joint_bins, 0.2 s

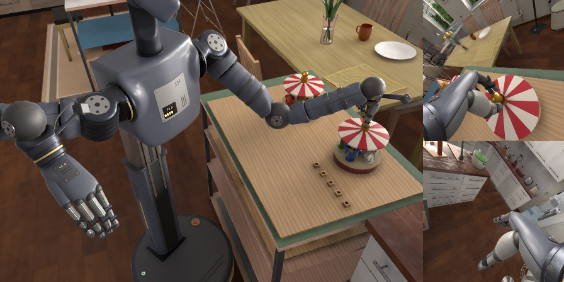R joints 68 124 -36 132 112 -71 20, 304 -409 1329, 0 0 -100, 100 0 0, 96, tips 15 -12 123, 21 106 124, 4 106 125, -13 107 122, -28 104 102. L joints 47 11 26 72 -49 -102 59, 553 541 1074, 1 -1 -100, 23 -97 1, 28, tips 15 -25 125, 23 -68 126, 7 -69 125, -10 -42 62, -21 -39 57. Torso joints 847. Base. Camera 796 -569 1903, -51 54 -67, 76 65 -5

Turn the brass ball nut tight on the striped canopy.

128 128 128 128 128 128 128 255 128 128 128 128 128 128 128 128 128 128 128 128 128 128 128 159 132 139 71 102 106 209 74 128 128 128 128 128 128 128 128 128 128 128 129 128 128 129 128 128 128 128
